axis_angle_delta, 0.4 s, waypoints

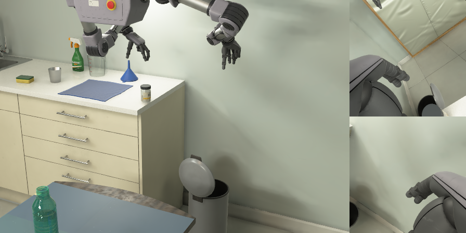R 381 -409 1212, 0 0 -100, 100 0 0, 96, tips 15 -12 123, 26 105 124, 5 106 125, -11 40 66, -27 38 59. L 463 147 1162, 0 0 -100, -4 100 0, 96, tips 15 12 123, 26 -105 124, 5 -106 125, -11 -40 66, -27 -38 59. Base. Camera -1890 -1198 1859, 84 40 -36, 43 -90 1

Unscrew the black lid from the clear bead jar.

right position: -0.2 -0.1 -7.0; rotation: 0.02 0.13 0.99 0.4; thumb: 0.0 0.0 0.0; ring: 0.0 0.0 0.0; little: 0.0 0.0 0.0
left position: 0.0 0.0 -6.4; thumb: 0.0 0.0 0.0; index: 0.0 0.0 0.0; middle: 0.0 0.0 0.0; ring: 0.0 0.0 0.0; little: 0.0 0.0 0.0
base: 0.0 0.0 0.0
